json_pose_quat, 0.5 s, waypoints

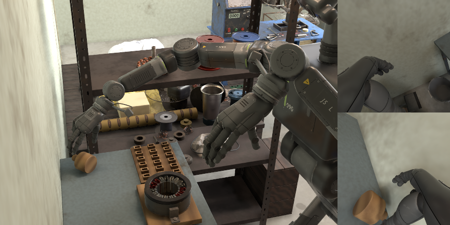R 669 -380 102, 29 -12 -95, 80 57 18, 94, tips 15 -8 124, 24 101 126, 7 101 125, -10 40 66, -22 39 60. L 424 239 432, 0 0 -100, -100 0 0, 96, tips 15 12 123, 21 -106 124, 4 -106 125, -13 -107 122, -28 -104 102. Camera 806 901 964, -29 -81 -50, -94 34 0
{"right": {"position": [0.669, -0.380, 0.102], "rotation": [0.157, 0.463, 0.872, 0.017], "gripper": 0.094, "thumb": [0.015, -0.008, 0.124], "index": [0.024, 0.101, 0.126], "middle": [0.007, 0.101, 0.125], "ring": [-0.010, 0.040, 0.066], "little": [-0.022, 0.039, 0.060]}, "left": {"position": [0.424, 0.239, 0.432], "rotation": [0.000, -0.707, 0.707, 0.001], "gripper": 0.096, "thumb": [0.015, 0.012, 0.123], "index": [0.021, -0.106, 0.124], "middle": [0.004, -0.106, 0.125], "ring": [-0.013, -0.107, 0.122], "little": [-0.028, -0.104, 0.102]}}

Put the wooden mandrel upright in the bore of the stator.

{"right": {"position": [0.664, -0.377, 0.052], "rotation": [0.157, 0.459, 0.874, 0.018], "thumb": [0.015, -0.008, 0.125], "middle": [0.007, 0.102, 0.125], "little": [-0.021, 0.039, 0.060]}}
